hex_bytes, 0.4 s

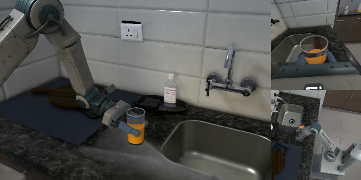R 14 461 732, 84 34 -42, -44 0 -90, 59. Camera 575, 0 40 92, 100 1 0

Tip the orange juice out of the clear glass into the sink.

97462BBFD9C580A6A28F2
